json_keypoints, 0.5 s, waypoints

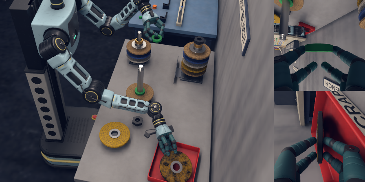R 630 -525 61, 38 -86 -35, -14 32 -94, 12, tips 19 -13 130, 19 15 131, -19 15 131, -19 -13 130. L 546 12 320, 43 -76 -49, 87 50 0, 50, tips 18 32 131, 19 -34 131, -19 -12 127, -19 12 127. Base. Camera 489 -1304 1291, -2 69 -73, 100 6 2
{"right": {"points": [585.0, -422.4, 102.4, 632.7, -530.4, 75.7, 628.2, -520.3, 45.9], "thumb": [18.6, -12.9, 130.3], "index": [18.6, 15.1, 130.8], "middle": [-18.6, 14.7, 130.8], "ring": [-18.6, -13.2, 130.5]}, "left": {"points": [493.7, 102.4, 378.4, 576.1, 28.9, 320.0, 515.6, -5.8, 319.9], "thumb": [18.2, 32.1, 131.4], "index": [18.6, -33.8, 131.3], "middle": [-18.6, -11.8, 126.7], "ring": [-18.6, 11.6, 126.9]}, "base": [0.0, 0.0, 0.000]}

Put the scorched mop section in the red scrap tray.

{"right": {"points": [588.6, -432.4, 114.0, 637.1, -540.6, 81.3, 626.3, -517.1, 33.1], "thumb": [18.7, -22.7, 130.5], "index": [18.6, 28.8, 130.1], "middle": [-18.6, 26.8, 130.9], "ring": [-18.6, -23.2, 130.6]}, "left": {"points": [493.6, 102.4, 378.5, 569.8, 25.3, 320.0, 521.8, -2.2, 319.9], "thumb": [18.2, 18.5, 128.5], "index": [18.6, -11.1, 126.3], "middle": [-18.6, -13.0, 127.3], "ring": [-18.6, 13.0, 127.6]}}
